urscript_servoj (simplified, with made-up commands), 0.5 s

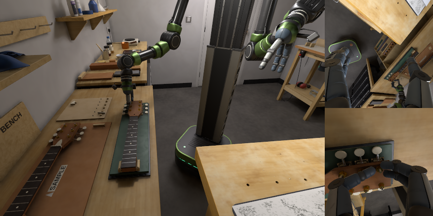R joints 13 19 67 27 -67 120, 592 -307 51, -11 -9 -99, -75 -64 15, 12, tips 0 -15 129, 12 11 129, -12 16 132. L joints 32 -4 141 40 -92 148, 441 323 348, 27 -9 -96, 91 -31 29, 126, tips 0 75 145, 12 -74 147, -12 -74 147. Torso joints 831. Base. Camera 1137 335 557, -67 -49 -56, -58 81 -2
right: servoj([0.2251, 0.3238, 1.1634, 0.4731, -1.1749, 2.0951])
right: rq_move(231)
right: set_thumb([0.000, -0.015, 0.129])
right: set_index([0.012, 0.011, 0.129])
right: set_middle([-0.012, 0.016, 0.132])
left: servoj([0.5581, -0.0632, 2.4600, 0.7060, -1.6123, 2.5909])
left: rq_move(0)
left: set_thumb([0.000, 0.075, 0.145])
left: set_index([0.012, -0.074, 0.147])
left: set_middle([-0.012, -0.074, 0.147])
set_torso([0.831])
set_base([0.000, 0.000, 0.0000])

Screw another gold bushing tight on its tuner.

right: servoj([0.2393, 0.3831, 1.1806, 0.5614, -1.4711, 1.8182])
right: rq_move(229)
right: set_thumb([0.000, -0.016, 0.130])
right: set_index([0.012, 0.014, 0.130])
right: set_middle([-0.012, 0.015, 0.131])
